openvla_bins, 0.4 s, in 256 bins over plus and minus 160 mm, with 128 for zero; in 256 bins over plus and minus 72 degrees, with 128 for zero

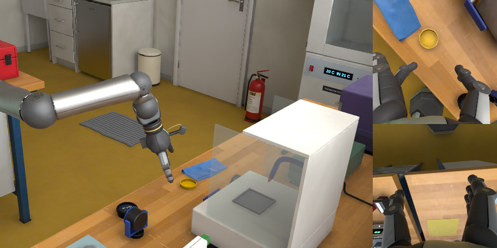R -559 274 932, -6 91 41, 64 -28 72, 126, tips 0 -75 145, 23 74 147, 0 74 147, -23 74 147. L -58 145 1421, 28 86 44, 12 42 -90, 79, tips 0 52 145, 23 -99 132, 0 -45 147, -23 -101 130. Camera 802, 6 -91 -41

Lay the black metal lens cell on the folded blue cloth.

128 128 128 128 128 128 255 128 128 128 128 128 128 128 128 128 128 128 128 95 146 94 128 154 141 156 128 127 128 128 128 128 128 128 128 128 127 128
